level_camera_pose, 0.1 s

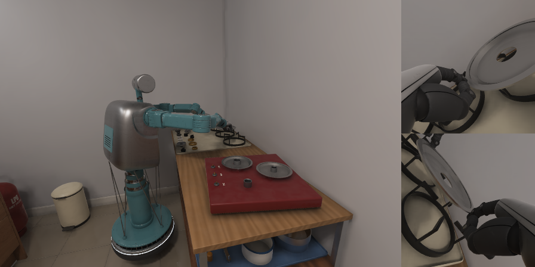R 197 414 1305, 35 92 17, 51 -34 79, 0, tips 32 78 95, 28 109 121, 5 40 64. L 77 407 1504, 18 98 3, -86 17 -47, 0, tips 33 -78 95, 29 -110 121, 5 -40 64. Base. Camera 529, -1 29 96, 100 5 0
R549604576535592517551466579000t500500500i500500500m500500500 L519602626518598503414517453000t500500500i500500500m500500500 B500500500

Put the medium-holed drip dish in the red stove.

R550604574534592518551466579000i505504499 L521602622519598502413518455000i505499499m500501500
